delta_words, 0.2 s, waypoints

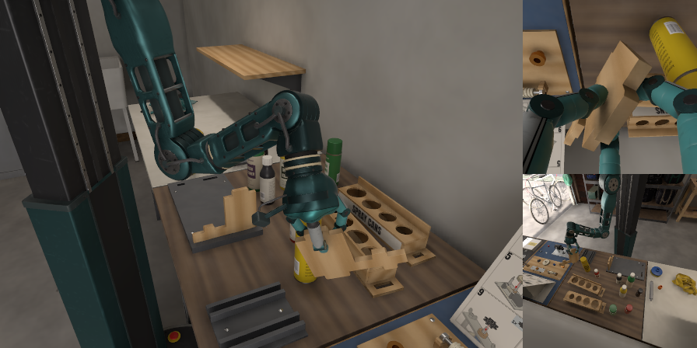R 106 414 511, 27 95 16, 10 -19 98, 23, tips 0 -11 153, 21 12 153, -21 12 153. Base. Camera 619, -1 47 88, 100 1 0

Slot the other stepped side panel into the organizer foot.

R right 47 up 3 away 38 tipaway 7 cw 12 tipright 6 close 15t500516492i495497498m507496497 B500500500
